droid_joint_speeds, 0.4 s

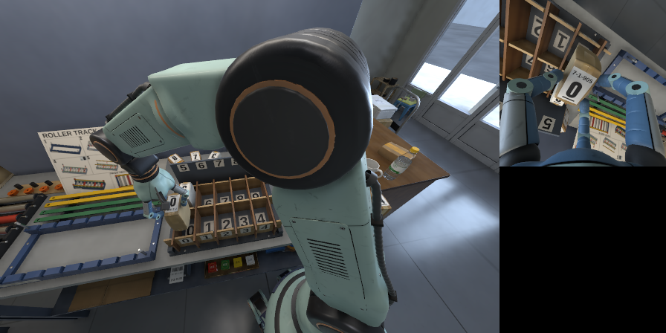R joints -33 15 99 -5 60 -34, 393 252 1068, 0 -1 -100, 36 93 -1, 55, tips 0 -42 147, 26 19 145, -26 19 145. Torso joints 279. Base. Head -30 47. Camera 41 170 1528, 58 -34 -74, -51 -86 0

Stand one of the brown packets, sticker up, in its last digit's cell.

[0.00, 0.06, 0.09, -0.02, -0.13, 0.02, 0.72, 0.000, 0.000, 0.000, 0.003, -0.001, 0.000, 0.000, 0.000, 0.000, 0.000, 0.000, 0.000, 0.000, 0.00, 0.00]
